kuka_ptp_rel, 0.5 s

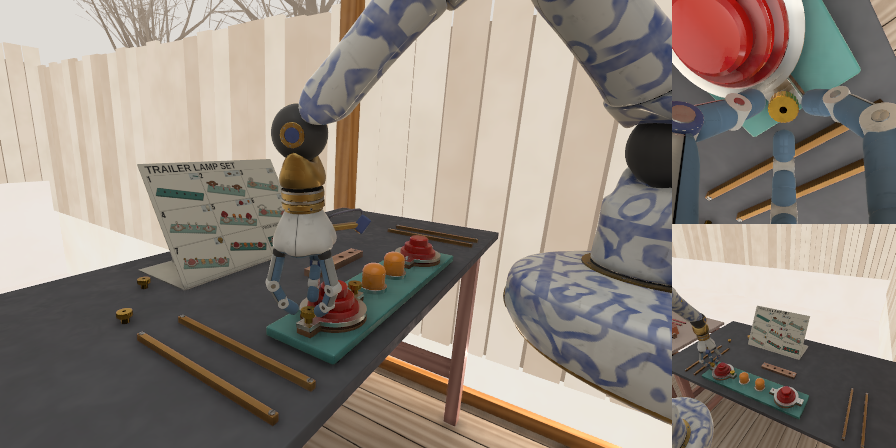R joints -44 43 -18 98 10 43 -88, 477 230 74, 0 -10 -99, -37 92 -9, 31, tips 0 -24 146, 20 12 146, -20 11 147. Torso joints 583. Base. Camera 170 632 319, 53 -81 -23, -83 -55 3

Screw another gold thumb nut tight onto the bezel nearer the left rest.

PTP_REL {A1 11.99, A2 -0.46, A3 16.14, A4 0.22, A5 -15.87, A6 -1.11, A7 -51.95}
GRIP(24.2)
SET_thumb({thumb_x 0.0, thumb_y 5.1, thumb_z 0.0})
SET_index({index_x -4.2, index_y -2.5, index_z 0.0})
SET_middle({middle_x 4.8, middle_y -2.5, middle_z 0.2})
